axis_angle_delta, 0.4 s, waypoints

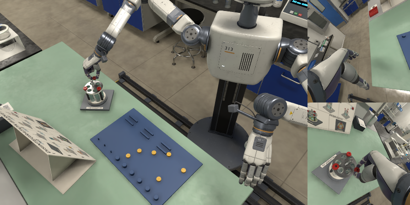R 297 -686 139, 0 0 -100, 49 -87 0, 5, tips 15 33 124, 16 62 125, 7 45 62, -10 42 56, -22 42 51. L 609 112 230, 0 0 -100, -100 0 0, 96, tips 15 12 123, 21 -106 124, 4 -106 125, -13 -107 122, -28 -104 102. Base. Camera 1084 14 1008, -61 -28 -74, -37 93 -6

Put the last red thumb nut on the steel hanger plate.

right position: 0.0 0.0 -0.6; rotation: -0.35 0.94 0.02 0.5; gripper: 0.0; thumb: 0.1 1.0 -0.3; index: 0.1 -1.1 -0.3; middle: 0.0 0.0 0.0; ring: 0.0 0.0 0.1; little: 0.0 0.0 0.0
left position: 0.0 0.0 0.0
base: 0.0 0.0 0.0
